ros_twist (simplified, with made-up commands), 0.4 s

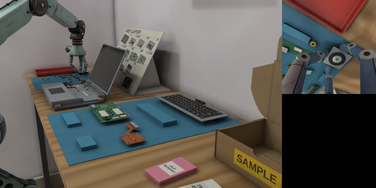R 458 422 23, -4 -1 -100, 100 0 -4, 40, tips 0 -9 145, 32 18 146, -34 19 146. Base. Camera 99 -1183 345, 41 87 -28, 90 -43 -2

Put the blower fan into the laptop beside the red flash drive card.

twist: {linear: {x: 0.000, y: 0.000, z: 0.015}, angular: {x: 0.00, y: 0.00, z: 0.00}}
gripper: {position: 0.025}
thumb: {thumb_x: 0.000, thumb_y: -0.002, thumb_z: 0.002}
index: {index_x: 0.000, index_y: 0.000, index_z: 0.000}
middle: {middle_x: -0.002, middle_y: 0.003, middle_z: 0.001}
cmd_vel: {linear: {x: 0.000, y: 0.000}, angular: {z: 0.000}}
